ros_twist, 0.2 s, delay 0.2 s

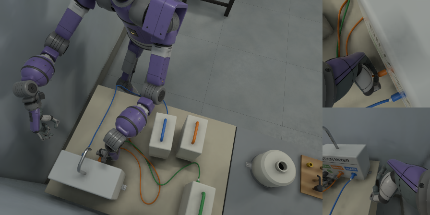R 643 -24 902, -17 55 -82, 98 16 -10, 12, tips 18 28 106, 18 66 107, 7 43 74, -10 40 66. L 619 193 822, 37 -69 -62, 15 -61 78, 0, tips 17 -35 106, 19 -55 109, 7 -43 74, -10 -40 66. Base. Camera 669 494 1840, -38 -17 -91, -51 86 5

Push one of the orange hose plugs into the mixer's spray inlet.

right_twist: {linear: {x: 0.000, y: 0.000, z: 0.000}, angular: {x: 0.00, y: 0.00, z: 0.00}}
right_gripper: {position: 0.012}
right_thumb: {thumb_x: 0.000, thumb_y: 0.000, thumb_z: 0.000}
right_index: {index_x: 0.000, index_y: 0.000, index_z: 0.000}
right_middle: {middle_x: 0.000, middle_y: 0.000, middle_z: 0.000}
right_ring: {ring_x: 0.000, ring_y: 0.000, ring_z: 0.000}
left_twist: {linear: {x: -0.001, y: -0.006, z: 0.010}, angular: {x: 0.00, y: 0.00, z: 0.00}}
left_gripper: {position: 0.000}
left_thumb: {thumb_x: 0.005, thumb_y: -0.003, thumb_z: -0.009}
left_index: {index_x: 0.007, index_y: 0.032, index_z: -0.009}
left_middle: {middle_x: 0.000, middle_y: 0.000, middle_z: -0.007}
left_ring: {ring_x: 0.000, ring_y: 0.000, ring_z: 0.000}
cmd_vel: {linear: {x: 0.000, y: 0.000}, angular: {z: 0.00}}
